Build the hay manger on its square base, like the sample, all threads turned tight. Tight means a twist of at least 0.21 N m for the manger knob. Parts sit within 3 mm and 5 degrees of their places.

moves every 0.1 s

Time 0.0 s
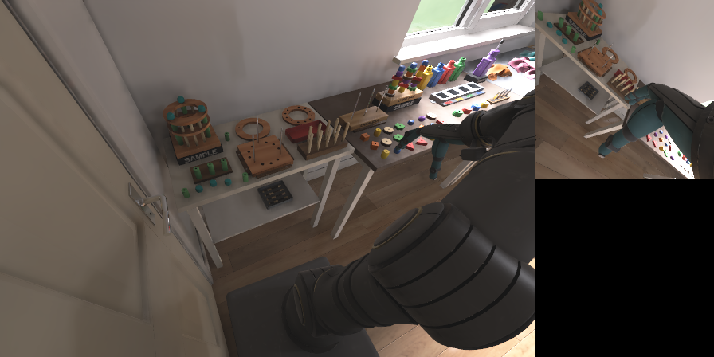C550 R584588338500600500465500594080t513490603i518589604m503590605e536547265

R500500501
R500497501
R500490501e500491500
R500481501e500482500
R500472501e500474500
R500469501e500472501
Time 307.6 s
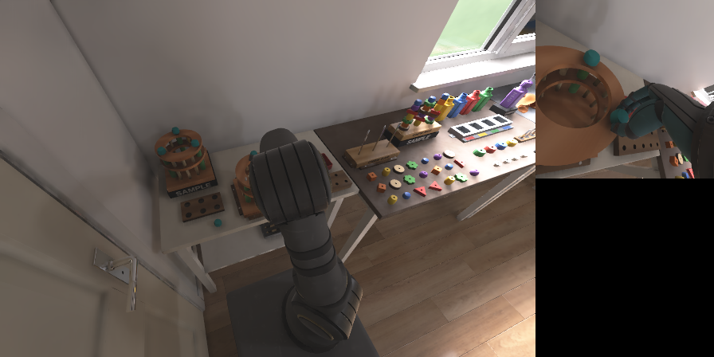C550 R509644383498600498529502596019t512522604i520554606m505554605e504553292

R498498501500561497500
R498498501500567497500
R497498501500569497500
R497499501500570498500
R497499501499569498500
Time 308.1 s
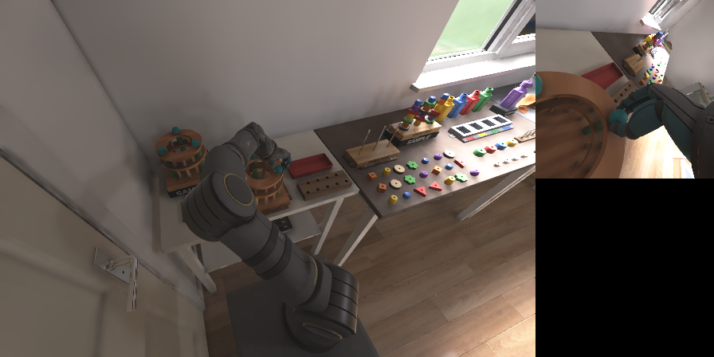C550 R509644383498600500594502535020t513521604i520554606m505554605e481572297

R498499500499563498500
R498499500498554499500t503509498i499492498m500497499
R498499500498537499500t501503499i500497499m500499499
R498499500499521500500t500499500i500501500m500501500
Rt500499500m500501500
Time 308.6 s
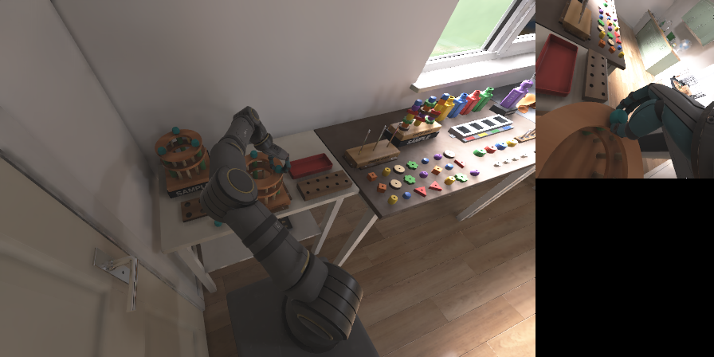C550 R509644383499600500594501467022t512521604i521555606m505555605e482585311

R499500500499499500500t500498500i499501500m500501500
R499500500499483500500t500497500i499502500m500502500
R499500500500466500500t501494500i499506499m500505499
R499499500500449500500t501493500i499511498m500509499
R500499500500437500500t500496500i500508499
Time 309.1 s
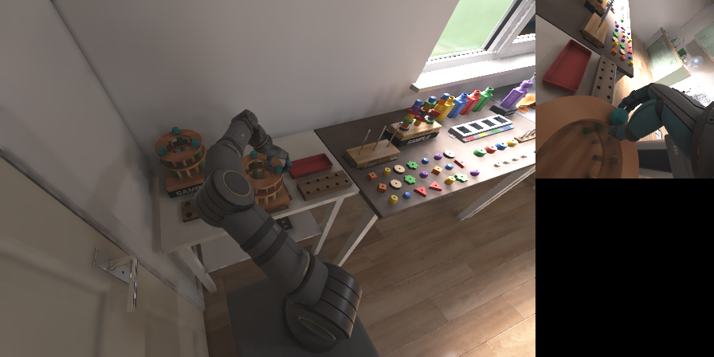C550 R509644383499600500599501486031t513516604i520560606m505560605e480580305

R501499500500431500500i500503500m500504500
R501500499501428500500
R500501499501428500500i500498500m500499500
R500502499501429500500
R500501500501440500500
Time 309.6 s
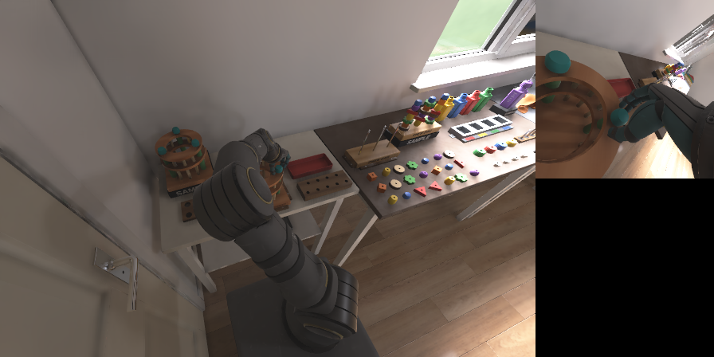C550 R509644383499600498560502580039t512513604i519565605m505565605e491560292

R500499501501451500500
R500498501501461500500
R500498501501465501500e550486507
R501498501501467501500
R501498501501468501500
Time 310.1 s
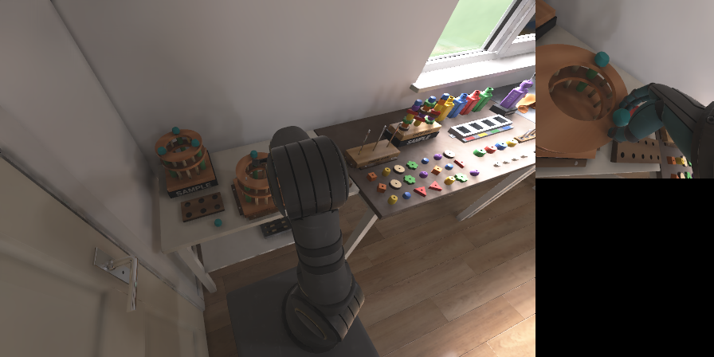C550 R508645383500600498508502600038t512513604i519565605m505565605e513551294

R501497501501469500500
R501497501501469500500
R500498501500468500500
R500499501500457501500
R499499502500444501500
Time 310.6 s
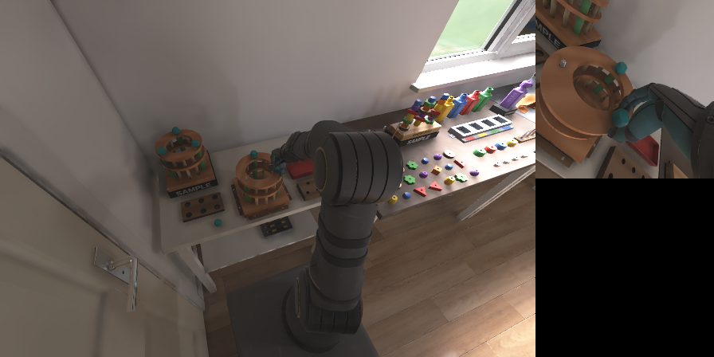C550 R509644383501600498459502591038t512513604i519565605m505565605e528551298

R500498502501434502500
R500498502501429502500
R501500501501427502500
R502501500500427501500
R502501500500427501500
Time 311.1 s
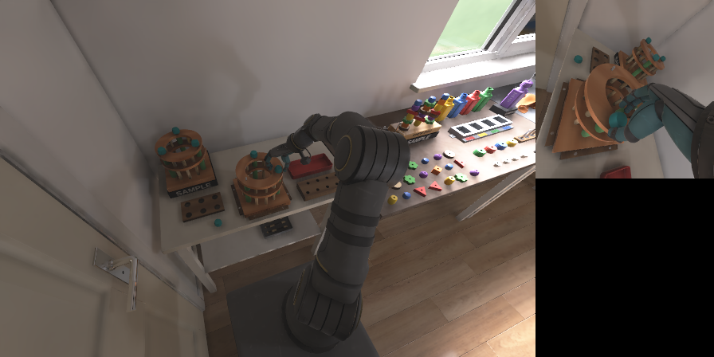C550 R508644383500600500402500517038t512513604i519565605m505565605e539561312

R502501499500428500500
R501501499500428500500
R501500500500429500500
R501500500499434500500
R501500500499443500500
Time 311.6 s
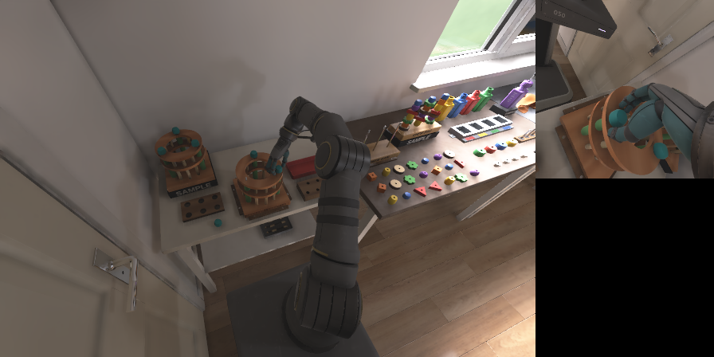C550 R508644383499600500433500426038t512513604i519565605m505565605e535580329

R500500499499461500500
R500499499500479500500
hold
R500499500
hold
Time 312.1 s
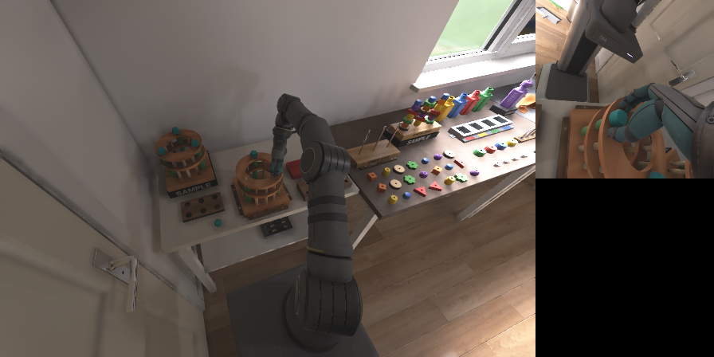C550 R509644383499600499462499407038t512513604i519565605m505565605e530586333

hold
R500500501500501500500t500505500i500495500m500496500
R501501501500502500500
R501501501500503500500t500505500i500495500m500496500
R501500501500504500500t500504500i500495500m500496500
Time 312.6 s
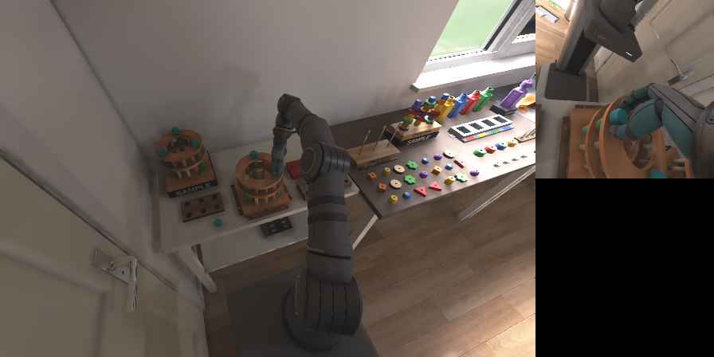C550 R509644383499600499460499408029t513518604i519559605m505560605e530586333

R500499500500504500500t500504500i501495500m500496500
R500499500500505500500t500504500i500495500m500496500
R500500500500507499500t500505500i500499500m500496500
R501500500500511500500t500499500i500501500m500496501
R501500500500523500500m500496501
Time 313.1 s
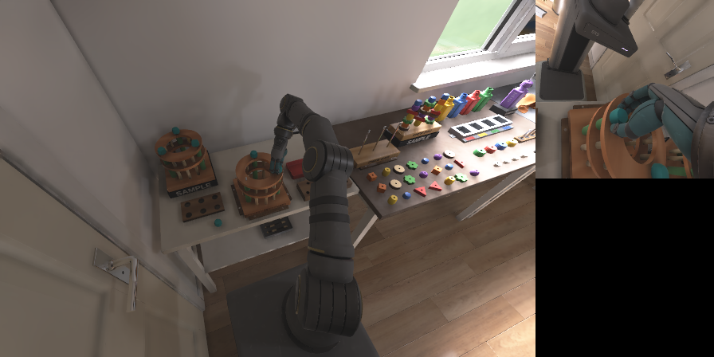C550 R509644383500600499451499413024t512520605i520557606m505555606e532585332

R501500500500536500500t501506499i500496499m500499499
R500499500500551500500t501511498i499493499m500497498
R500499500500561500500t502515496i499492498m500495497e519457469
R500499500499567500500m500494497
R500499500499569500500t501509498i499495499m500496499
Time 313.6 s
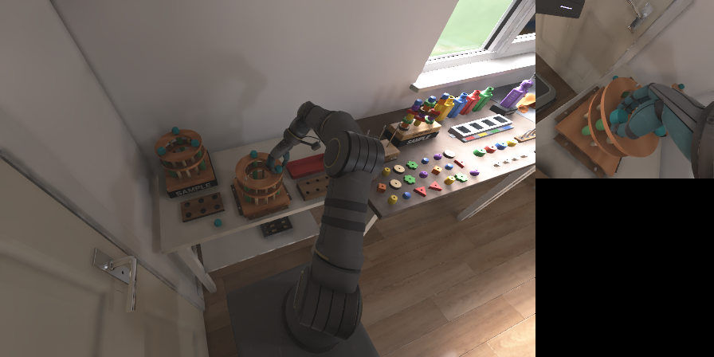C550 R508644383500600500408500461021t512521604i520555605m506555605e539572323

R500499500499570500500
R500499500500571500500t502511498
R500499500500571500500t503513497i499495498m499496498
R501499500500570499500t503515496i499495498
R501499499500567499500
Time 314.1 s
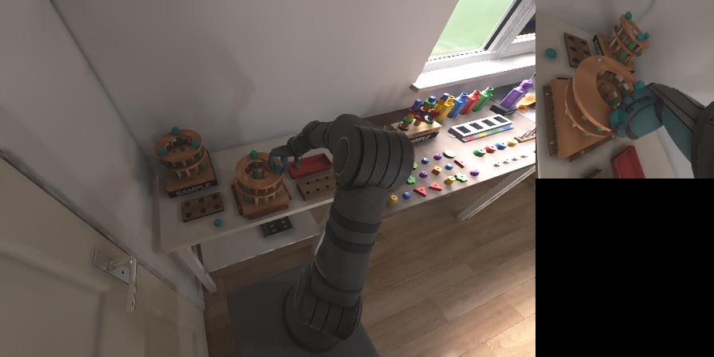C550 R508644383500600499417500556021t511521605i520555605m505555605e536556306

R500500499500564499500
R500499499500556499500t503513497i499494499m500495498
R499499500501547500500
R498499500501540500500
R498499501501536500500t503511497i498492498e460500490
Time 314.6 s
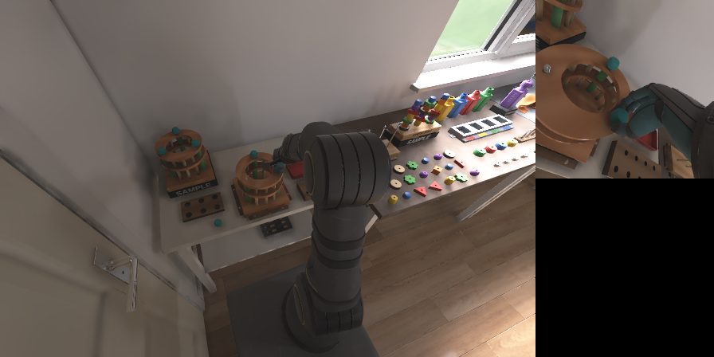C550 R509644383499600499481501598020t511523604i521556606m505556605e523550296

R498500501500537499500
R499500501500539499500e450508493
R499499501500542498500
R499498501500549497500
R499498501500558497500
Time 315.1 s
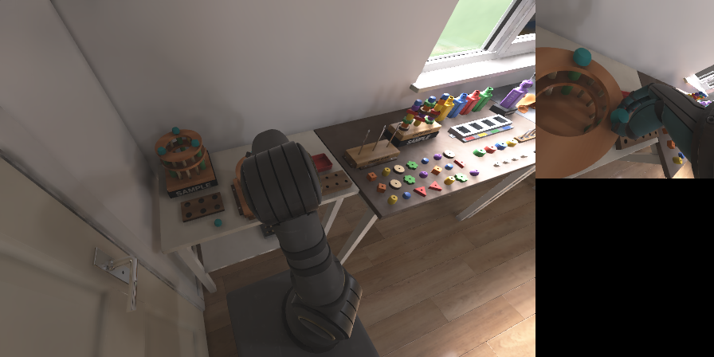C550 R509645383497600499545502589020t512523604i520556606m505556605e504554293

R499498502500565497500
R499498502500568497500
R499498501499569497500
R498498501499570498500
R498499501499566498500
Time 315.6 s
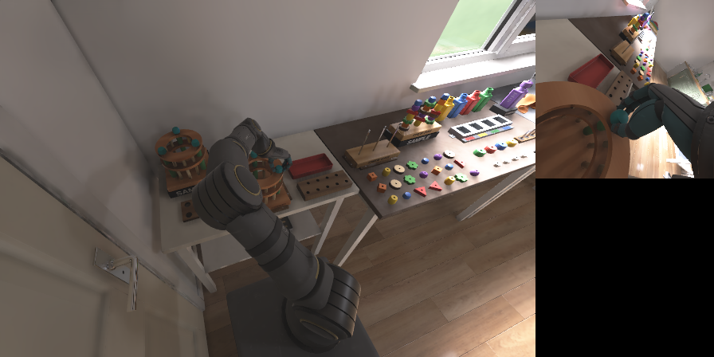C550 R509644383498600500599502514021t511522604i520555605m505555605e484570301

R498499500499559498500m500496499
R499499500498544499500t502506499i500497499m500498499
R499499500498527499500t501499500i500501500m500499500
Rt501498500m500500499
R499499500499503500500t501497500i499501500m500501499
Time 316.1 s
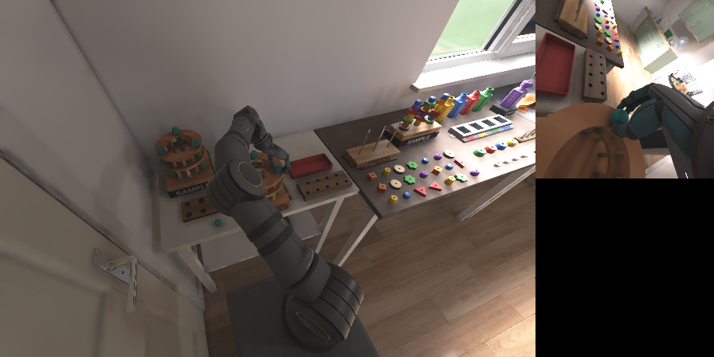C550 R509644383500600500594500465024t511521604i520557606m505558605e485582313

R499499500500490500500t500497500i499502500m500501499
R500499500500474500500t500496500i500503500m500503500
R500499500500456500500t500494500i500508499m500507500
R501499500500442500500t501495500i500506499m500508500
R501500499500433500500i500504500m500504500
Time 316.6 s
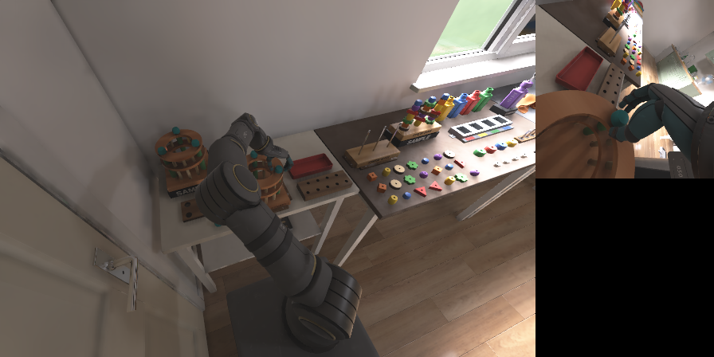C550 R509644384499600499599501513038t512515604i520565605m505566605e484575305

R501500499500430500500
R500501499501428500500
R499501500501428501500i500499500
R499501500501434501500m501499500
R499500500501444501500
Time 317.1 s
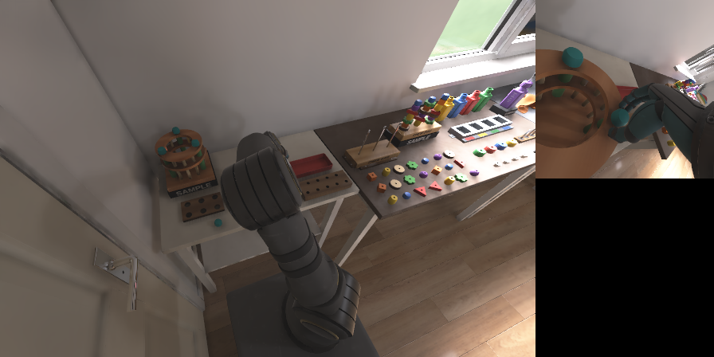C550 R509645383499600498544502590038t512514604i520565605m505565605e498556293

R500499501501453500500
R500498501501459500500
R501498501501462500500e549491506
R501497501501464500500
R501497501501466501500e539499507
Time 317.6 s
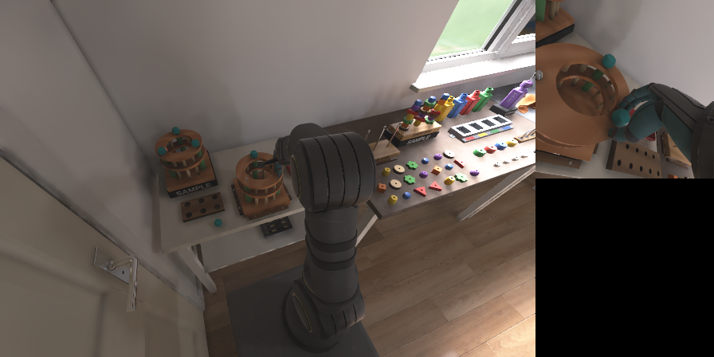C550 R509645383500600499488501599038t512514604i520565605m506565605e519550295

R501498501500466501500
R500499501500459501500
R499499502500447501500
R499498502501437502500
R500498502501431502500
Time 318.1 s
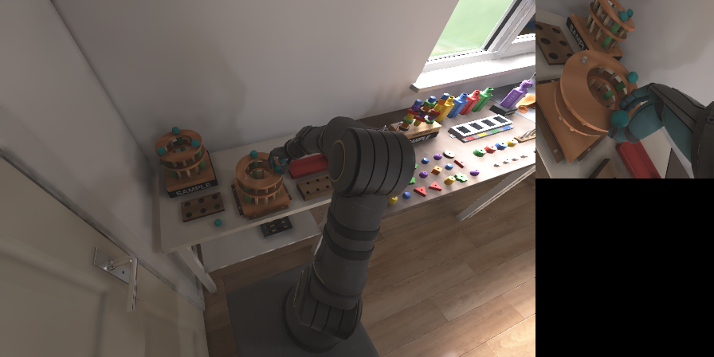C550 R508644383501600499429501570038t512514604i520565605m506565605e533553301

R501499501501429502500
R501500501500428502500
R501500500500428501500
R502501500500428501500
R502501499500428500500
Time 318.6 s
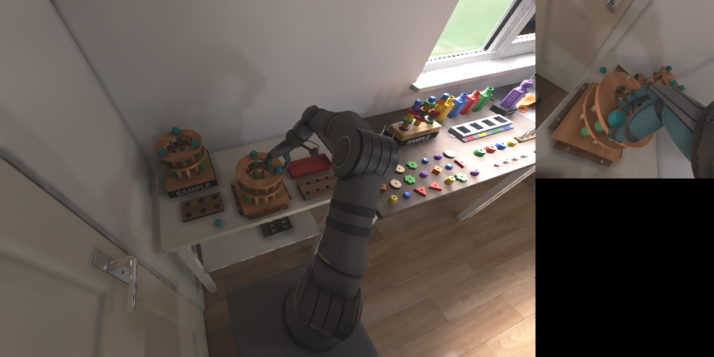C550 R508644383499600500403499476038t512514604i520565605m506565605e541567318

R502501500500429500500
R501500500500433500500
R500500500499440500500
R500500499499455500500
R500500499499474499500
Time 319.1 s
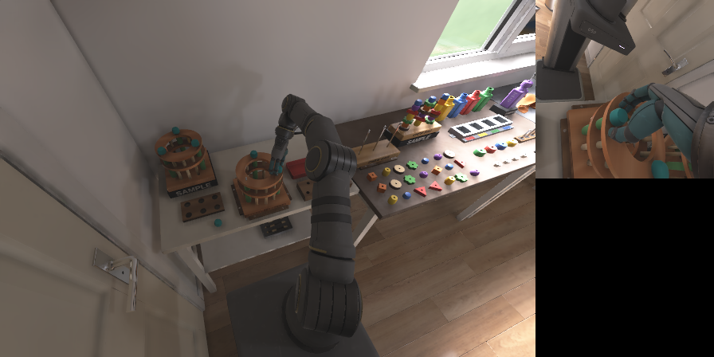C550 R509644383499600499449499414038t512514604i520565605m506565605e533585332

hold
hold
R500499500
hold
Rt501503500i500497500m500497500
R500500500500501500500t501505500i500495500m500495500
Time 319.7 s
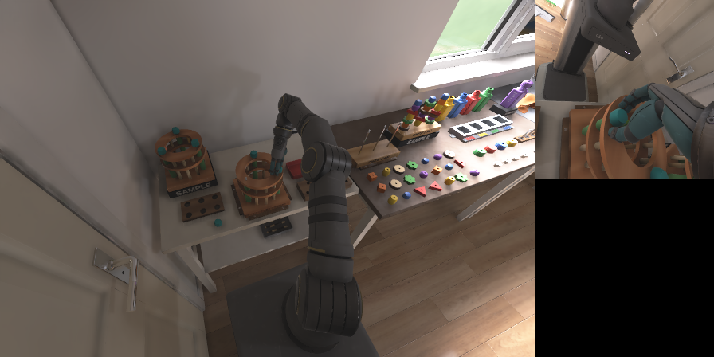C550 R509644383500600499458499409035t512515604i520563605m506563605e531587333

R501500500500502500500i500495500
R501500500500503500500t500504500i500495500m500495500
R501499500500504500500t500503500i500495500m500496500
R500499500500505500500t500503500i500495500m500495500
R500500500500505500500t500504500i500495500m500495500
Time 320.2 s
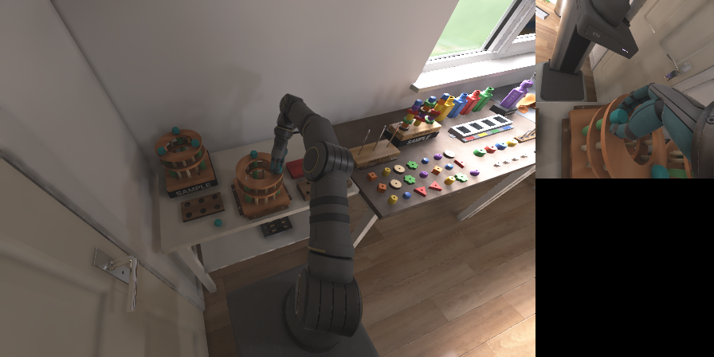C550 R509644383500600499454499411023t513520604i520556606m506556605e532586333

R500500500500507500500t500504500i500499500m500495500
R500500500500511500500t500505499i500496499m499498499
R500500500500517500500t501516496i499491497m499493497
R501500500500522500500t503525491i498486495m499489494
R500500500500526500500t503519494i498489497m500491497
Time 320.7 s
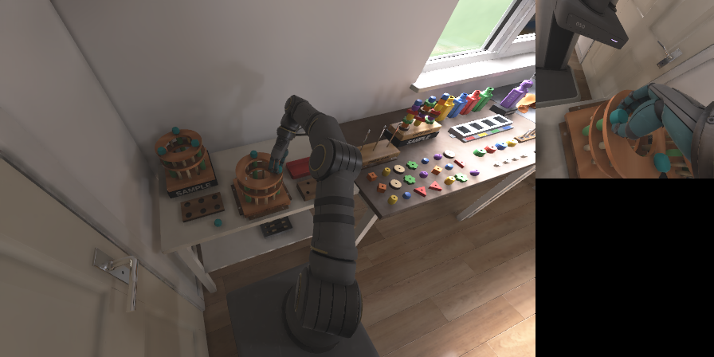C550 R509644383500600499439499421019t511522604i521554605m505554605e535583331

R500499500500527500500t505522493i498488496m500490496
R500499500500528500500t506524491i497486495m499488495
R500499500500528500500t506527490i497485495m499487495
R500499500500528500500t506528488m499487494
R500499500500528500500i498484494
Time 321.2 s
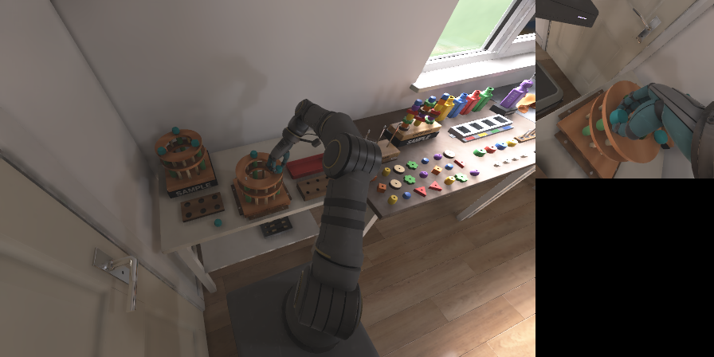C550 R509644383500600499414499449018t510523604i520554605m505554605e540575325

R500499500500528500500t507528488
R500499500500528500500
R500499500500527500500
R500499500500527500500
R500499500500528500500t509528488
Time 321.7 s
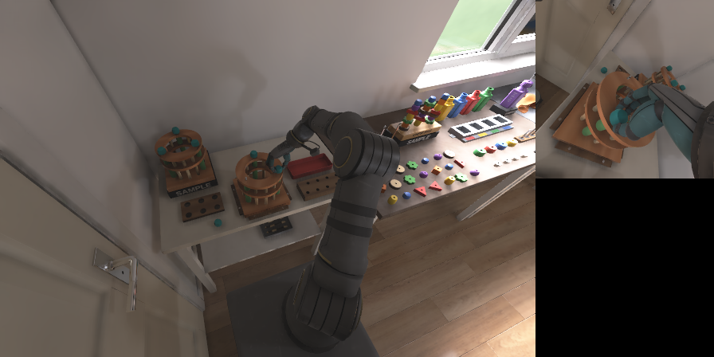C550 R509644383499600499401499490018t509523604i522553605m505554605e542568319

R500499500500528500500
R500499500500528499500
R500499500500528499500t511529488
R500499500500528500500
R500499500500527500500
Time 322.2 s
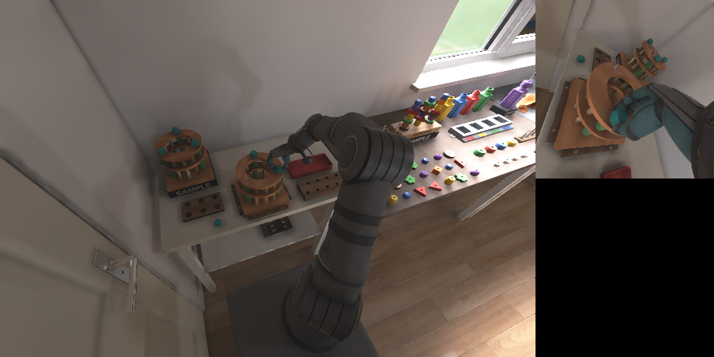C550 R509644383500600499404500529018t509523604i522553605m505554605e541561311

R500499500500522500500
R500499500500516500500
R500499500500512500500t513529488i495484494m499486494
R500499500500510500500
R500499500500510500500
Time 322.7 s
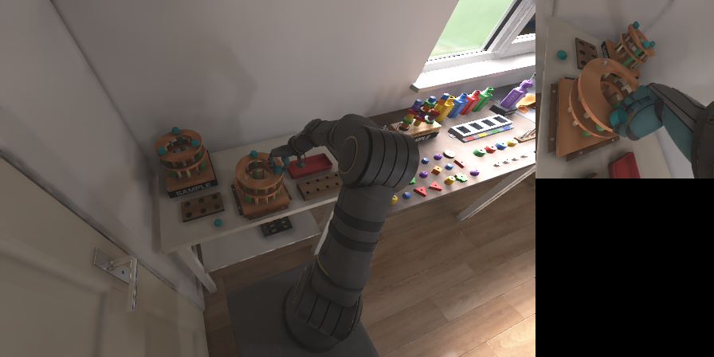C550 R509644383499600499412500548018t509523604i520553605m505554605e539557307

R500499501500510500500
R500499501500510499500t514529488
R500500500500499500500
hold
Rt515530487
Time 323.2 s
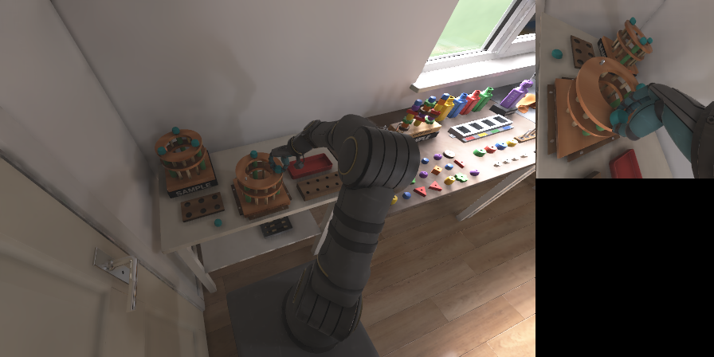C550 R509644383499600499414500550018t510522604i520553605m504554605e539557306

hold
R500500500500501500500
Rt512526490i498486495m500489495
R500500500500500500500t506511497i499494498m500495498
R500500500500498500500t500499500i500501500m500501500
R500500500500497500500t500499500
R500500500500497500500t501499500i499502500m500501500
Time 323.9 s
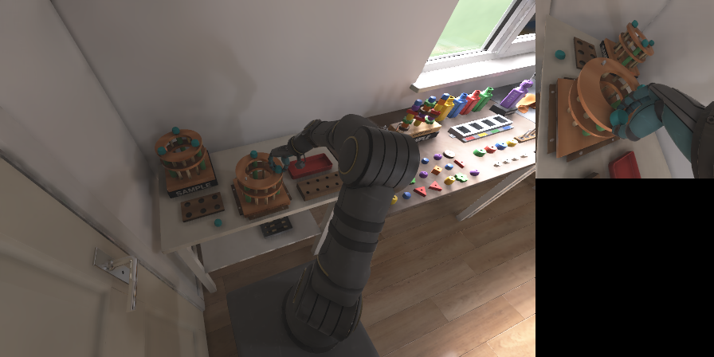C550 R509644383499600499412499548022t509520604i520555606m504555605e539557307

R500500500500497500500t501498500i499502500m500502500
R500499500t501496500i500505500m500504500
R500492500t502491500i500510500m500510500
R499483500500502500500t502499500i501502500m501503500
R491475495t502497500i500505500m501505500
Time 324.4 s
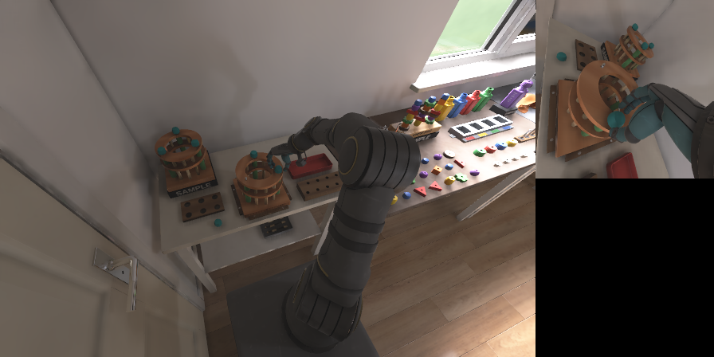C550 R508641383499600499412499547035t511515604i520562606m505562605e539557306

R479472488500500500500t502498500m501504500
R464479479500494500500m500504500
R451488472500489500500
R443497467500485500500
R439501465500484500500
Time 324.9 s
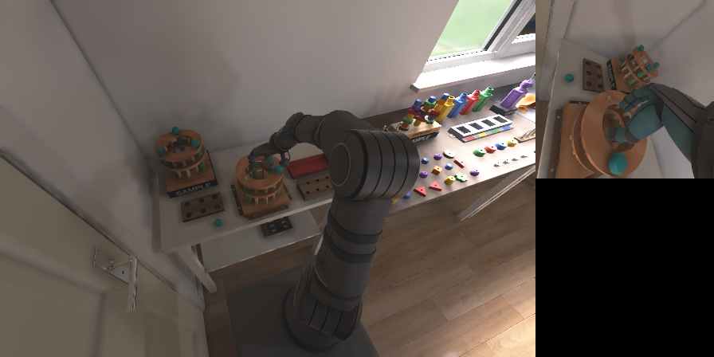C550 R492635373499600500407500537041t513513604i520566606m505566605e533552299

R439503465500483500500
R439503465500483500500
R439505465500483500500
R439507465500482500500
R444514467500483500500
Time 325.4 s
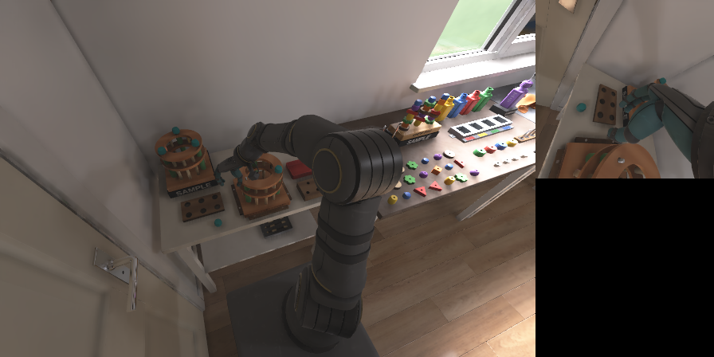C550 R469637360500600500401500516041t513513604i520566606m505566605e528551299

R451522471500484500500
R461533477500489500500
R471543483
R482551490
R491555494
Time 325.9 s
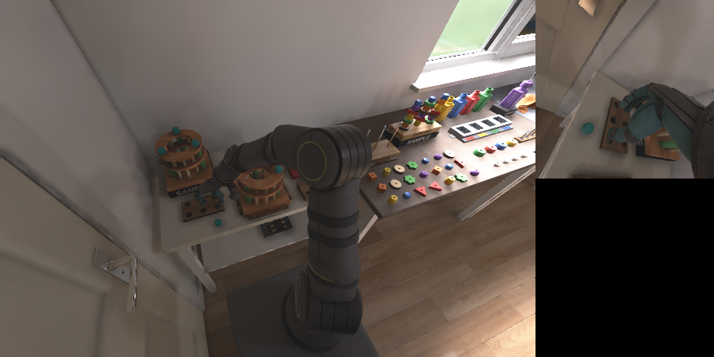C550 R453653350500600500400500501041t513513604i520566606m505566605e524557309

R497556498
R500555499
R500548500
R500538500
R500523500
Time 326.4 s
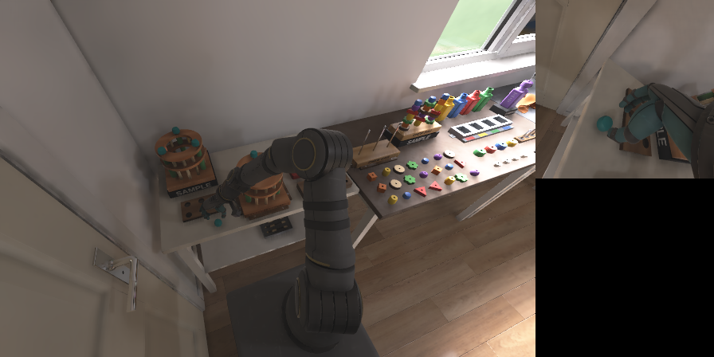C550 R452673350500600500400500501041t513513604i520566606m505566605e524568322

R501512500
hold
hold
hold
R501506499500499500500t500502501i500498500m500498500
R502513498500498500500t500503501m500499500
